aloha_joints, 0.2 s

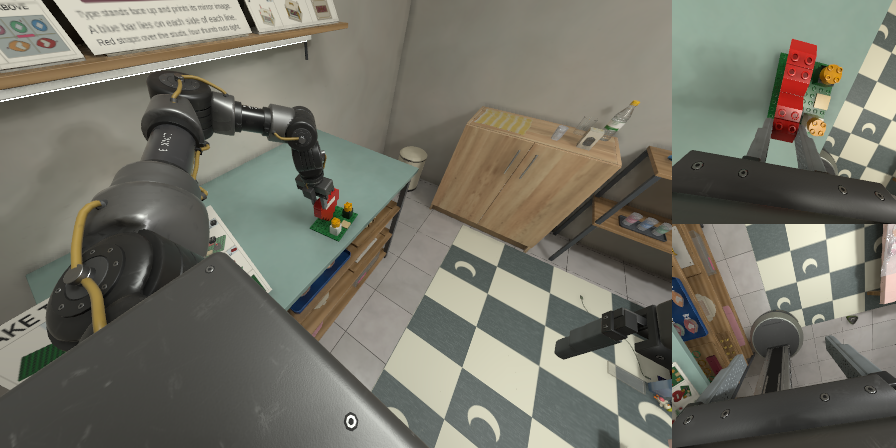R joints 125 30 -86 139 -78 36 -156, 346 -154 350, 0 0 -100, 0 -100 0, 110. L joints 107 60 -122 103 -64 -6 -38, 518 483 121, 21 4 -98, 19 -98 0, 31. Torso joints 747. Base. Head 40 47. Camera 110 75 644, 52 43 -74, 64 -77 1
[1.872, 1.052, -2.136, 1.803, -1.124, -0.104, -0.665, 0.28, 2.188, 0.529, -1.503, 2.426, -1.369, 0.622, -2.728, 1.00, 0.747, 0.000, 0.000, 0.000, 0.698, 0.819]

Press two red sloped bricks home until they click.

[1.872, 1.053, -2.136, 1.806, -1.123, -0.106, -0.664, 0.42, 2.188, 0.530, -1.502, 2.427, -1.369, 0.623, -2.727, 1.00, 0.747, 0.000, 0.000, 0.000, 0.697, 0.819]
